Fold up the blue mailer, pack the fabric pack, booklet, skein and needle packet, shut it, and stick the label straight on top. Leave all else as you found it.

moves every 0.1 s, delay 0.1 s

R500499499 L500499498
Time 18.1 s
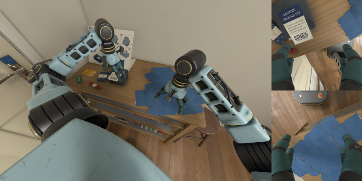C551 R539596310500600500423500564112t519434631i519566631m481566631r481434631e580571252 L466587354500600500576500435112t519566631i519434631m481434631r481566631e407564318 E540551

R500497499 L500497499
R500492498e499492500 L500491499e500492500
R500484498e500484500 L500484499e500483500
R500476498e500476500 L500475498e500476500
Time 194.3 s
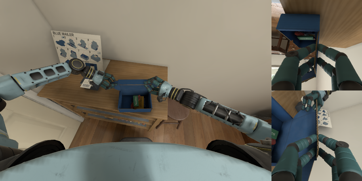C558 R514604326421509560501401517000t519495630i519508631m481506630r481493630e612588240 L462619335574567497501503600000t519506630i519493631m481493631r481506630e382557276 E500558

R501524500554502499500e454552479 Lm500527483r500476485
R501521503547501499500e457541495
R500518504538501499500e464530505
R501512503524501499500e476518507
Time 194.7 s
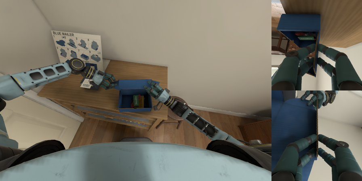C558 R515610327421472555500411455000t519495630i519508631m481507630r481494630e598604236 L463618336574567498501503600000t519506630i519493631m481493631r481506630e382557276 E500558

hold
R501504499t500514492i500472482
R501502498497500500500
R501497496483500500500
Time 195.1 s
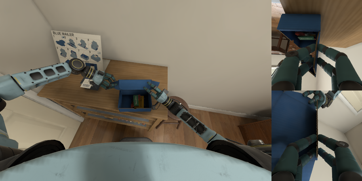C558 R515611327422464551500419442000t519495630i519508631m481507630r481494630e595606237 L463618335575567497501503600000t519506630i519494631m481493631r481506630e382557276 E500558

R501490494466500500500
R502483493451500500500
R501479494443500500500
R500478497442500500500
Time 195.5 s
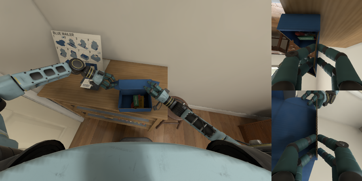C558 R515609327422482560500404471000t519494630i519507630m481507630r481494630e603599235 L463618335575567497501503600000t519506630i519493631m481493631r481506630e382557276 E500558

R500478500444500500500t500514493i500476486m500476486r500523486e539432549
R501483502453500500500t500506498i500489495m500489495r500511495e526439547
R502488502464500499500t500499500i500501500m500501500r500499500
R502493501478500499500t500498500i500503500m500503500r500497500
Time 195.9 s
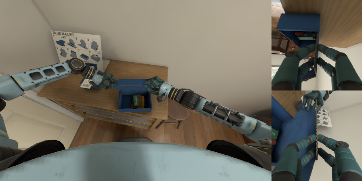C558 R514602327422523558501408538000t519494630i519507630m481507631r481494630e617577248 L462618335575567497501503600000t519506630i519493631m481493631r481506630e382557276 E500558

R501496499t500496500i500505500m500504500r500495500
R500498499497500500500t500489500i500512500m500510500r500487500
Rt500488500i500510500m500511499r500489500
Rt500492500m500507500
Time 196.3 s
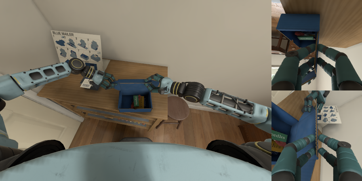C558 R515601327422535552500417556014t519485631i519515631m481515631r481486631e619570254 L463618335575567497501503600000t519506630i519493631m481493631r481506630e382557276 E500558

R500499499i500503500
hold
hold
R502499496500498501500
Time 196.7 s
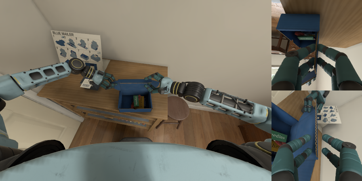C558 R515600327422534552500417556024t519480631i519520631m481520631r481481631e619570253 L463618335575567497501503600000t519506630i519493631m481493631r481506630e382557276 E500558

R507498494500496502500
R511497493500495503500 Lt500485492m500527482
R514497495500496503500
R514496496500496503500
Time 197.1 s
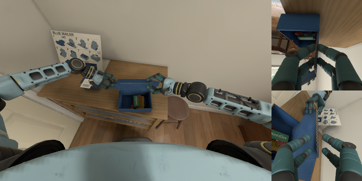C558 R518600325418532548500417556024t519480631i519520631m481520631r481480631e621563253 L463618335575567497501503600000t519506630i519493631m481493630r481506630e382557276 E500558

R517496494499494504500e505496484
R522494490500492506500
R524492492508488500500t500497500i500503500m500503500r500497500
R524492496522483488500
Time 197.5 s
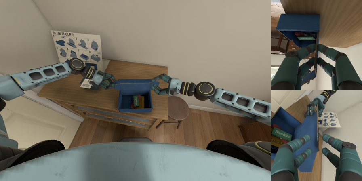C558 R524599323414529542499417556024t519480631i519520631m481520631r481480631e623561248 L463618335575567497501503600000t519506630i519493631m481493630r481506630e382557276 E500558

R521496502534478478500
R518501507539475473500
R516505510540473473500
R514507511539471474500
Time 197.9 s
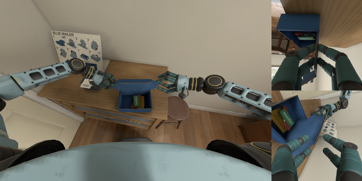C558 R531598324413537532466407516030t519477631i519523631m481523631r481478631e623559246 L463618335574567497501503600000t519506630i519493631m481493630r481506630e382557276 E500558

R514507510539469476500
R513507510538468478500
R514506510538466480500
R514507511538464481500
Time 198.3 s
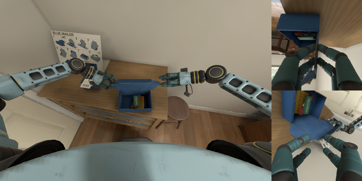C558 R536601328416550520447427457030t519477631i519523631m481523631r481478631e622564250 L463618335574567497501503600000t519506630i519493631m481493630r481506630e382557276 E500558

R514508513537463483500
R512509515536461485500
R508511515535460488500
R501513513534459490500e479517532
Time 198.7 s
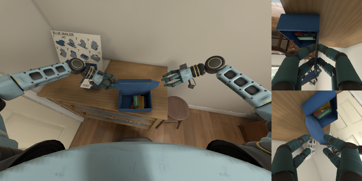C558 R542605333421562505473472408030t519477631i519523631m481523631r481478631e616573260 L463618335574567497501503600000t519506630i519493631m481493630r481506630e382557276 E500558

R497512509527466493500
R497507505516479495500
R498502501
hold
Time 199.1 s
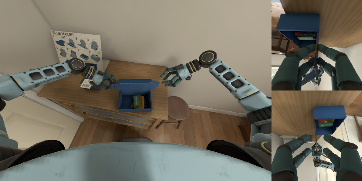C559 R541608335425566496502496400030t519477631i519523631m481523631r481478631e612576266 L463618335574567497501503600000t519506630i519493631m481493630r481506630e382557275 E500558

hold
hold
hold
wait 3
R492506499502500500500t500501500i500497500m500496499r500503500
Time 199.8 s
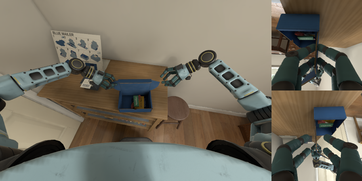C558 R541608335426567496502497400030t519477631i519523631m481523631r481478631e611576267 L463618335574567497501503600000t519506630i519493631m481493630r481506630e382557275 E500558

R485512499504501500500t500505499i500491498m500490497r500509498
R480517499504501500500t500502500i500496499m500495499r500504499
R480518499503501500500t500508498i500489497m500488497r500511497
R479518499502500500500t500501500i500499500m500500501r500501500
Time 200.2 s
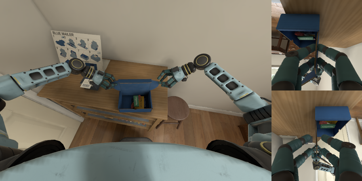C558 R535613336426567499501501400019t519481630i519516629m481515629r481484629e610579267 L463618335574567497501503600000t519506630i519493631m481493630r481506630e382557275 E500558

R480517499t500504499i500493499m500494499r500506499
R486511499t500497501i500506502m500507502r500493502
hold
Ri500507502
